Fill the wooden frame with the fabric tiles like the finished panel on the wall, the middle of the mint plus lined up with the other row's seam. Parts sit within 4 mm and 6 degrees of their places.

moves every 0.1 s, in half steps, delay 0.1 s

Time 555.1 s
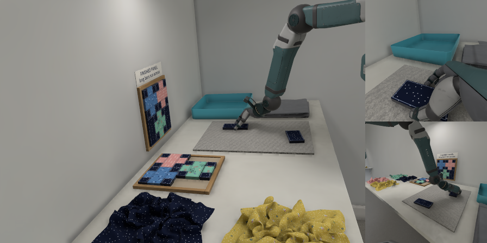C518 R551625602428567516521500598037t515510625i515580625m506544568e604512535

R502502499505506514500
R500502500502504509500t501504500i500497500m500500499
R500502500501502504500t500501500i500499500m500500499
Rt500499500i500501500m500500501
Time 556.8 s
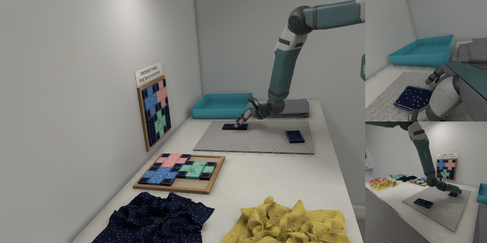C518 R552621601424563519524500597046t515505625i515588625m506543574e605509535

R497484503495486473500
R494490502495482467500
R494494502495480467500
R494494502497478466500
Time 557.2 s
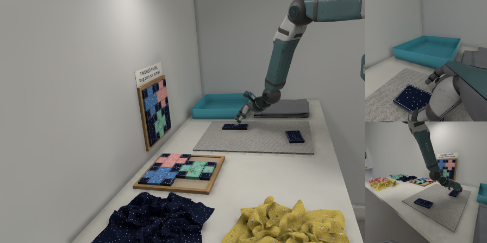C518 R552619601438578508513499599046t515505625i515588625m506543574e605502535

R494494502498476467500
R494496502499474469500
R494496502500474470500
R494496502502472472500
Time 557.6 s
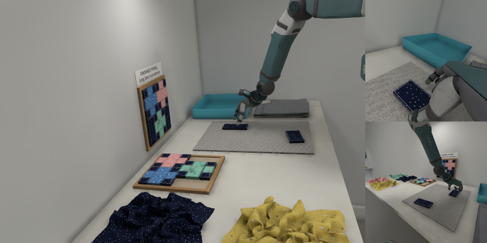C518 R552619602457590499495499600046t515505625i515588625m506543574e604499534

R496496501505472472500
R496498501505470472500
R496498501506470473500
R494498500507470475500
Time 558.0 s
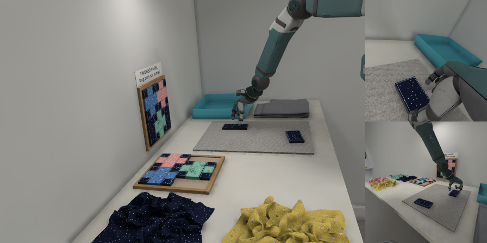C518 R551619602476597495473499596046t515505625i515588625m506543574e604498534

R494498500509470476500
R494498500510468478500
R496500498511468479500
R496500498511468479500
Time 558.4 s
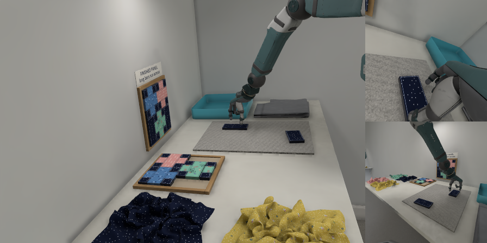C518 R551618602493600498452499588046t515505625i515588625m506543574e603498533

R495498497513468481500
R495498497514468482500
R496500498515468481500
R497500497517468483500
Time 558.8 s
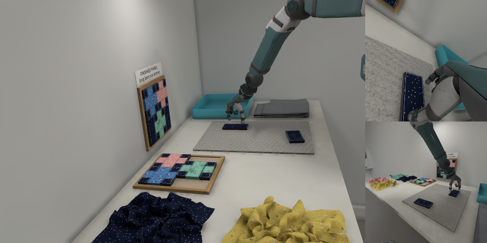C518 R551618602507599508433499574046t515505625i515588625m506543574e602498532

R497500497518468484500
R497498497519470486500
R497500497521470484500
R498500494521470484500
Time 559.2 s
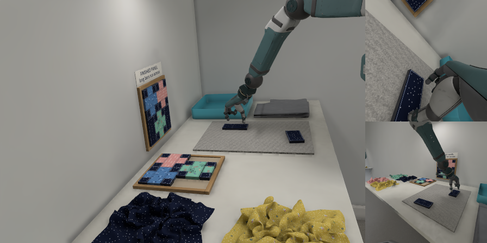C518 R551618602514596524418498557046t515505625i515588625m506543574e601498532

R498502494521474487500
R499500496519478491500
R500500497517482493500
R499500498512488495500
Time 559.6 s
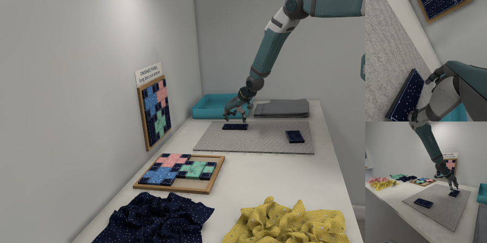C518 R550618602516590540409498542046t515505625i515588625m506543574e600498531

R499502498507492496500
hold
hold
hold
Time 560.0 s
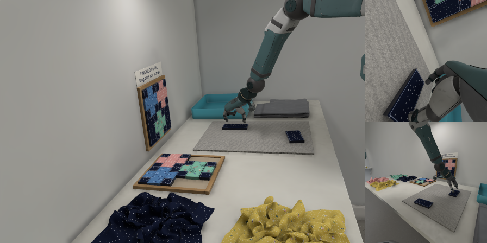C518 R550618602516589543408498539046t515505625i515588625m506543574e600498531

Rt500499500i500502500m500500501
Rt500489499i501513497m499504512
Rt498475495i503528491m498525534
Rt498467487i505533485m498565537
Rt498470484i505528485m499578520
Rm500558501
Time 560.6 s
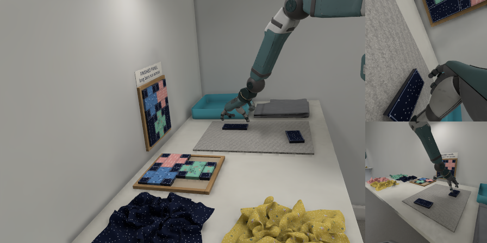C518 R550618602516589543408498539096t514476617i519619615m504584615e600498531

Rt502492492
Rt502497496m500511495
hold
R500500500502498499500t500507507i500488510m500492509
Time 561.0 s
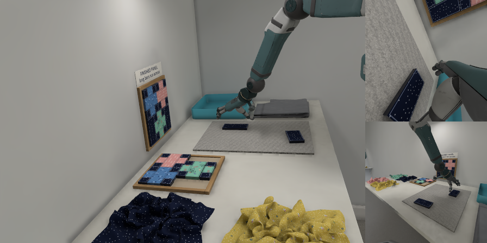C518 R550618602516589543408498539096t515464607i521630608m504628609e600498531

R500504500504496499500t500512510m500489510
R499510498507494499500i500492505m500492506
R499518496510492496500t500502501i500496502m500496502
R497524497510490496500
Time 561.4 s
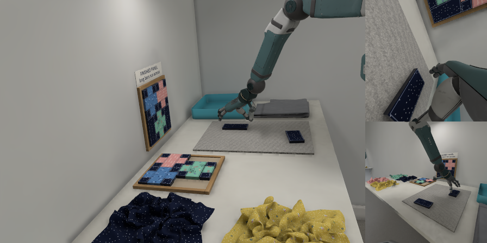C518 R550619602516587547407498536096t515474616i521619616m504619617e599500531

R499530498509492498500t500498498
R500528500504496499500t500501501
R500520500t500503502
R500512500t500501501i500498501m500499501
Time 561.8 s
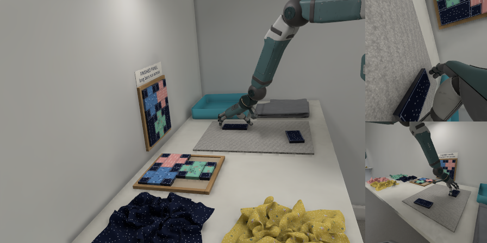C518 R550625602515584552405498531096t515474615i521618617m504618618e599505531

Rt500502501i500497502m500498501
Rt500501500i500499500m499500500
Rt500502501i500496503m500495503
Rt500505503i500496503
